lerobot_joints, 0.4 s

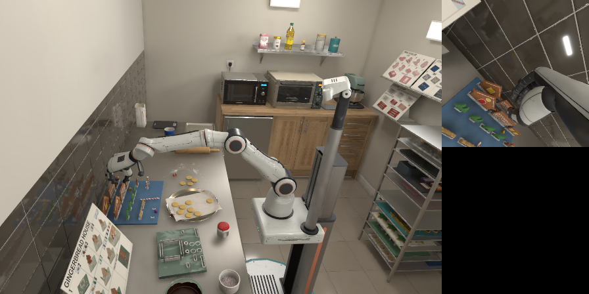R joints 2 44 58 -38 43 -7, 897 -99 215, 8 -39 -92, 100 3 7, 19, tips 22 45 176, 33 85 177, 9 86 177, -14 57 94, -30 55 85. Torso joints 581. Base. Camera 566 1207 1100, -12 -88 -46, -99 10 6
{"j1.pos": 2.0, "j2.pos": 43.5, "j3.pos": 58.2, "j4.pos": -37.7, "j5.pos": 42.8, "j6.pos": -6.6, "grip.pos": 14, "thumb_x.pos": 21.8, "thumb_y.pos": 45.5, "thumb_z.pos": 175.9, "index_x.pos": 33.4, "index_y.pos": 85.5, "index_z.pos": 177.3, "middle_x.pos": 8.5, "middle_y.pos": 86.1, "middle_z.pos": 177.3, "ring_x.pos": -13.8, "ring_y.pos": 56.8, "ring_z.pos": 93.8, "little_x.pos": -29.8, "little_y.pos": 55.2, "little_z.pos": 84.6, "t1.pos": 580.6, "forward.pos": 0.0, "left.pos": 0.0, "turn_left.pos": 0.0}

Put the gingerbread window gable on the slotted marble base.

{"j1.pos": -0.9, "j2.pos": 60.3, "j3.pos": 38.5, "j4.pos": -46.2, "j5.pos": 45.1, "j6.pos": -3.4, "grip.pos": 15, "thumb_x.pos": 21.7, "thumb_y.pos": 45.3, "thumb_z.pos": 176.3, "index_x.pos": 33.5, "index_y.pos": 87.2, "index_z.pos": 177.6, "middle_x.pos": 8.6, "middle_y.pos": 87.6, "middle_z.pos": 177.8, "ring_x.pos": -14.3, "ring_y.pos": 56.9, "ring_z.pos": 94.0, "little_x.pos": -29.8, "little_y.pos": 55.8, "little_z.pos": 84.9, "t1.pos": 580.7, "forward.pos": 0.0, "left.pos": 0.0, "turn_left.pos": 0.0}
